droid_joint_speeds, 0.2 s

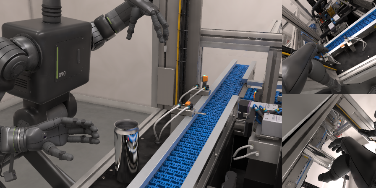R joints -22 15 41 138 -78 55 35, 366 -315 77, 100 -7 0, 7 100 0, 84, tips 15 -3 124, 21 96 125, 4 95 125, -12 96 122, -27 95 107. L joints 133 30 -76 119 95 -102 90, 364 56 286, 0 0 -100, -100 0 0, 96, tips 15 12 123, 21 -106 124, 4 -106 125, -13 -107 122, -28 -104 102. Torso joints 209. Camera 775 -854 451, -40 85 -34, 91 43 0

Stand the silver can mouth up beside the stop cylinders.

[-0.01, 0.00, 0.01, 0.01, 0.00, 0.00, 0.00, 0.13, 0.000, 0.000, 0.000, 0.000, 0.000, 0.000, 0.000, 0.000, 0.000, 0.000, 0.000, 0.000, 0.000, 0.000, 0.000, 0.00, 0.00, 0.00, 0.00, 0.00, 0.00, 0.00, 0.00, 0.000, 0.000, 0.000, 0.000, 0.000, 0.000, 0.000, 0.000, 0.000, 0.000, 0.000, 0.000, 0.000, 0.000, 0.000, 0.000]
